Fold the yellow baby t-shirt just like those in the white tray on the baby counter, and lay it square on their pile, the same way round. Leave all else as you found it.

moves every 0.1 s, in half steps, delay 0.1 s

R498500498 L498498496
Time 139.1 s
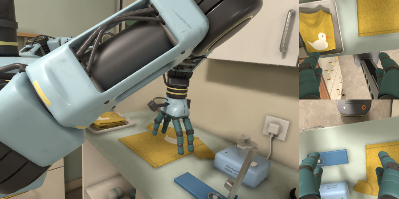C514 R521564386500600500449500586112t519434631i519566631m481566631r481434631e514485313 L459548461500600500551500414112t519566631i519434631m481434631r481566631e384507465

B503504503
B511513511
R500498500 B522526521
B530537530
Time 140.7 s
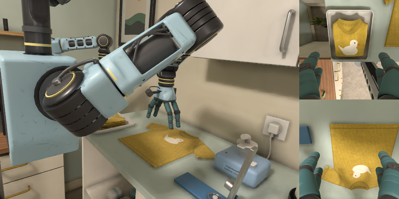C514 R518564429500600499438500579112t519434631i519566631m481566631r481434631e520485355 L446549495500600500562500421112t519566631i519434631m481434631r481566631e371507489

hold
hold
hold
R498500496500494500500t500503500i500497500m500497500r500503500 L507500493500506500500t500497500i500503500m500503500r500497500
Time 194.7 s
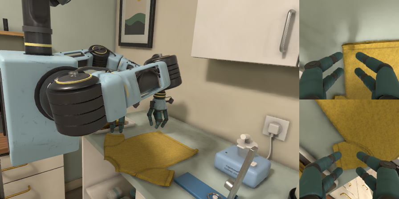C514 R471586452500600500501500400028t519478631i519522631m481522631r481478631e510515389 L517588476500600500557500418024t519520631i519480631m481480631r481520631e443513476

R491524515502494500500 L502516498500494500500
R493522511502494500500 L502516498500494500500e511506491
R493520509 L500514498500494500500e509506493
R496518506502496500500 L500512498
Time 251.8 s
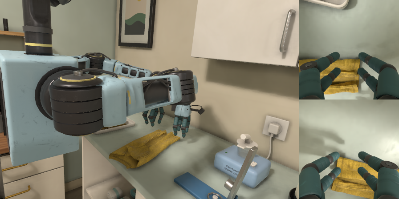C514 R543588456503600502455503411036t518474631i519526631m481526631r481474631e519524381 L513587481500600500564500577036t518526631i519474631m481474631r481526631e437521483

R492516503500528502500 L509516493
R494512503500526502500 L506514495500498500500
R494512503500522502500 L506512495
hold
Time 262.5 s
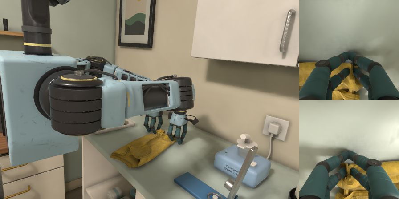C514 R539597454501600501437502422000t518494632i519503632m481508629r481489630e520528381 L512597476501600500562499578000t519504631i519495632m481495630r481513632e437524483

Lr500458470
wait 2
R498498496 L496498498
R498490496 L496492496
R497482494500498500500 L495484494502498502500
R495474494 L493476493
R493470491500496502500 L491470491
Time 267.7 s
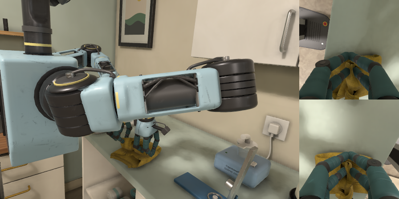C514 R505588409511598514440517422000t518494632i519503632m481507629r481489630e536513338 L477588431510599514560483578000t519504631i519495632m481495630r481513632e432511484

hold
hold
R498500500 L498500500
L498500502
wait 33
R498498500t500527482m500469478r500535476 L498498498502500498500t500475484i500539470m500536473r500458471
Rt500519489i500472480m500477487r500527485 Lt500483489i500529480m500526482r500467480
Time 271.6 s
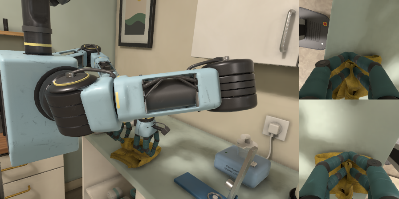C514 R505588409511598514440517422000t518494632i519503632m481507629r481489630e536513338 L477588431510599514560483578000t519504631i519495632m481495630r481513632e432511484

Rt500502496i500495494m500495497r500509496 Lt500500498i500507494m500505496r500487494
Rt501492500i500510499m500507502r500497501 L498498498500502498500t500510500i500492498m500491500r500500498
Rt501492500i500511500m500508502r500496501 Lt500510501i500490500m500489501r500502499
Rt500493501m500508502r500495501 Li500491501m500490501r500503499
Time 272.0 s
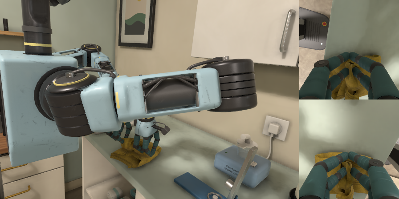C514 R505588409510598514440517422000t518492630i519505630m481509629r481489630e536513338 L477588431510598514560482578000t519507630i519494630m481492630r481513632e432511484

hold
Rt500496500i500505500m500504500r500496500 Lt500504500i500495500m500496500r500504500
L500500500498500502500
R498498500498500502500t500495500i500506500m500504500r500495500 Lt500505500i500495500m500497500r500505500
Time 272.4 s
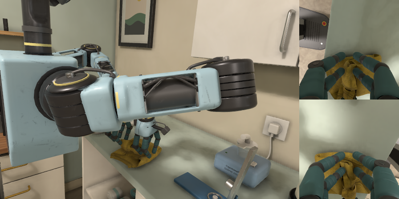C514 R505588409511598514440517422014t518484631i519515631m481517631r481484631e536513338 L477588431511598514560482578015t519515631i519485631m481483631r481516631e432511484

R498500500496500504500 L498500498496498504500m500497500
R498500500494500503500t500495500i500505500m500505500r500495500 L496502498496500504500t500505500i500495500m500495500r500505500
R496502496494500505500 L494502496494500505500
R493502493492498505500t500495500i500505500m500505500r500495500 L493502493492500505500t500505500i500495500m500495500r500505500
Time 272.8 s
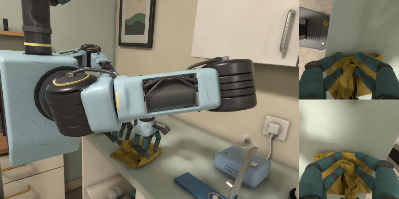C514 R505588409509599512440515422025t519479631i519521631m481521631r481479631e536513339 L477588430509599512560484578025t519521631i519480631m481479631r481521631e432511485

R489502487491500507500 L489504487489500507500i500496500
R485504483489500507500 L487504483489500507500e500502500
R484504481489500507500i500502500 L484506479489500507500i500498500e500504502
R482506476489500507500 L482504476491500507500m500499500
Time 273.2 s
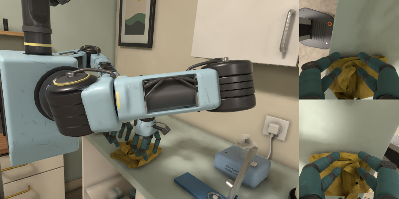C514 R503589407505600507439508421035t519474631i519525631m481525631r481474631e536513339 L475589429505600507561491579035t519526631i519475631m481475631r481525631e431512485

R480506474489500507500 L480506474491500507500
R478506472489500507500 L478506474491500507500
R478506472 L478506472492500505500
R478506472496500504500 L476506472
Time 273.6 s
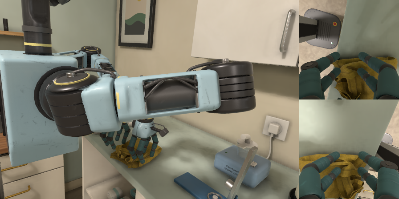C514 R501590404502600502439503421036t519474631i519526631m481526631r481474631e536514339 L473590425502600503561497579036t519526631i519474631m481474631r481526631e432513485

R476504472 L476504472
R476502472 L476502472
R478498472e499494490 L478498472
R480492472 L478492472
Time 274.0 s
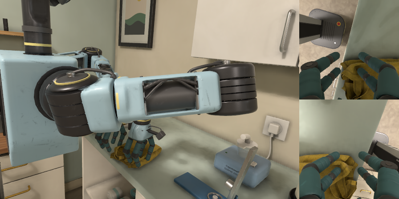C514 R497591400500600500439500421036t519474631i519526631m481526631r481474631e536514338 L469591421500600500561499579036t519526631i519474631m481474631r481526631e433514484

R482476476 L482476476
R484464481 L484464481
R489466487 L489466487
hold
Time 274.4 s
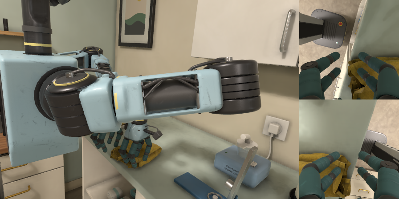C514 R494587396500600500439500421036t519474631i519526631m481526631r481474631e536512335 L466587417501600500561499579036t519526631i519474631m481474631r481526631e434512483

hold
hold
hold
hold
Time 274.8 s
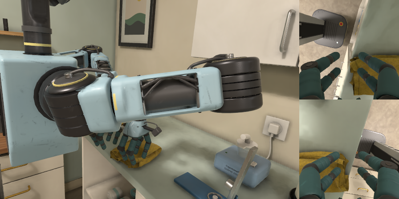C514 R494586395500600500439500421036t519474631i519526631m481526631r481474631e536511334 L466586416500600500561500579036t519526631i519474631m481474631r481526631e434512483

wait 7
L498500500e502494496
Le502490498
Re502488506 Le504486498
Re501486508 Le506486498
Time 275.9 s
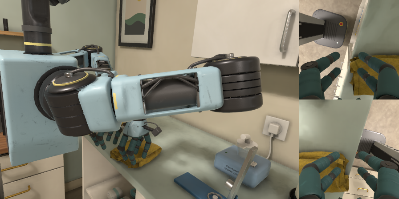C514 R494586395500600500439500421036t519474631i519526631m481526631r481474631e536511334 L466586416500600500561500579036t519526631i519474631m481474631r481526631e434511483

Re501482508 Le508486499
Re503482510 Le508484497
Re503480510 L498502498e510482497
R498500500e503476512 Le510478497
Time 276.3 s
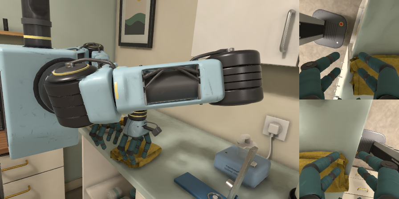C514 R494586395500600500439500421036t519474631i519526631m481526631r481474631e536508336 L466586416500600500561500579036t519526631i519474631m481474631r481526631e436508483

Re503474514 Le510476497
Re503472514 Le510474495
Re503474514 Le510476495
Re503474514 Le510476495
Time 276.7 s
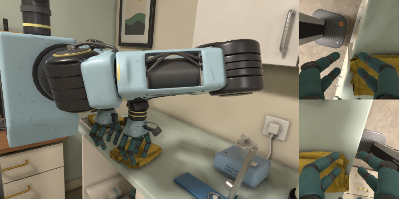C514 R494586395500600500439500421036t519474631i519526631m481526631r481474631e537504338 L466586416500600500561500579036t519526631i519474631m481474631r481526631e438504482

Re501472514 Le512476495
Re501472516 Le510474495
Re501472516 Le511474493
Re501470516 Le511474493
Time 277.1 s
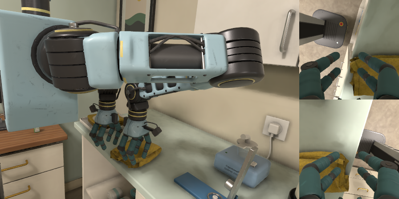C514 R494586395500600500439500421036t519474631i519526631m481526631r481474631e537499341 L466586416500600500561500579036t519526631i519474631m481474631r481526631e439500481

Re499472516 Le509474493
Re499476514 Le506476495
Re497476514 Le507476493
Re497476514 L498496500e507476491
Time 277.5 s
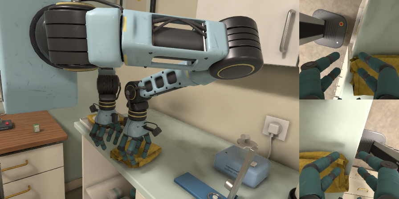C514 R494586395500600500439500421036t519474631i519526631m481526631r481474631e537496343 L466586416500600500561500579036t519526631i519474631m481474631r481526631e441497480

Re497474514 Le507474491
Re497476514 Le505480490
Re497480510 Le505482492
Re497484508 Le502486494
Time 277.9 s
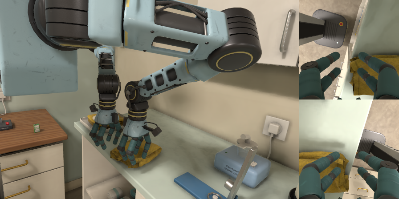C514 R494586395500600500439500421036t519474631i519526631m481526631r481474631e536492345 L466586416500600500561500579036t519526631i519474631m481474631r481526631e442493478

Re498488506 Le502488494
R498496500
hold
Re500494502 Le500496498
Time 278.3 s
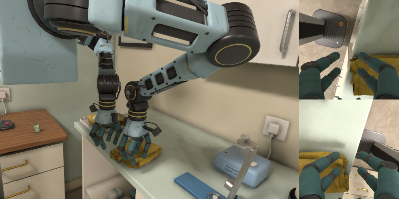C514 R494586395500600500439500421036t519474631i519526631m481526631r481474631e536490346 L466586416500600500561500579036t519526631i519474631m481474631r481526631e442491477

hold
hold
hold
hold
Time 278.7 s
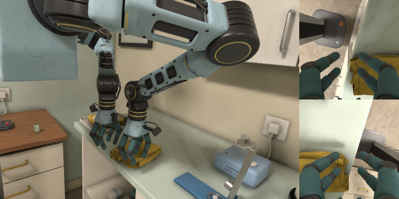C514 R494586395500600500439500421036t519474631i519526631m481526631r481474631e536489346 L466586416500600500561500579036t519526631i519474631m481474631r481526631e442491477

R498496502500494500500t500498500i500501500m500502500r500498500 L494498500502502496500t500502500i500498500m500498500r500502500
R500492506500490500500t500497500i500503500m500504500r500496500 L490498499506502495500t500504500i500497500m500497500r500504500
R499490510500484500500t500497500r500497500 L486498499509504491500i500497500
R499488512500482500500t500496500i500504500m500504500r500496500 L484498499511504491500t500504500i500496500m500496500r500504500
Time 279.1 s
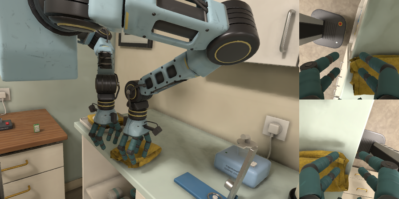C514 R494585396500600500443500418040t519472631i519528631m481528631r481472631e536489347 L465586416503600503562496579041t519529631i519472631m481472631r481528631e443491477

R499488514500480500500 L484500501511506489500
R499488516500478500500t500496500i500504500m500504500r500496500 L484500501513506487500t500503500i500496500m500496500r500504500
R499486516500476500500 L482500501513508487500
R499486518500474500500t500497500i500504500m500504500r500496500 L480500498515508485500t500503500i500496500m500496500r500504500
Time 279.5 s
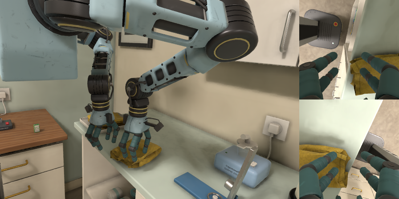C514 R494583398500600500451500413047t519468631i519531631m481531631r481469631e535488348 L463586417508599508564488576047t519532631i519469631m481469631r481531631e444491476

R501486518500472498500 L480500496515508485500
R498488520500470500500t500497500i500504500m500504500r500496500 L480500496515508483500t500504500i500496500m500496500r500504500
R498488522500470500500 L480500494516508481500
R498488524500468500500t500496500i500504500m500504500r500496500 L480500494518510481500t500504500i500496500m500496500r500504500
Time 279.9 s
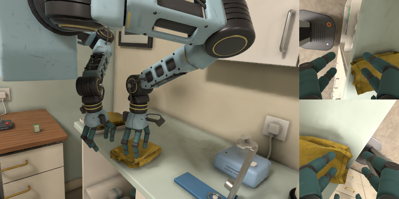C514 R494581401500600500467500406054t519465631i519535631m481536631r481464631e535486351 L460586417519597516566475571055t519536631i519464631m481465631r481536631e446493472

R500490524502468500500 L479502492518510481500
R500492524502468500500 L481502492518510481500
R499494516502476500500 L487500493e484552497
L492500495507504491500e444582527
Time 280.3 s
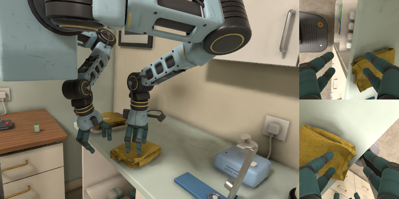C514 R494580405500600500483500401060t519462631i519538631m481538631r481462631e534484354 L458586416529593523566463565060t519538631i519462631m481462631r481538631e449497468

Le404610544
Re497494508 L496500502e384618541
Le373616528
Le371610511
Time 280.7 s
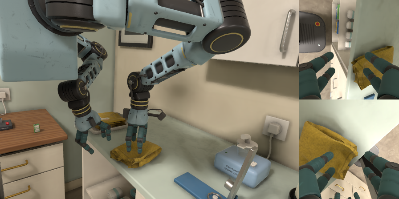C514 R494580406500600501486500401060t519462631i519538631m481538631r481462631e534484354 L458586415530592524566462564060t519538631i519462631m481462631r481538631e438510473

Le370602495
Le371594479
Le374584466
L498502504502500498500e376576452
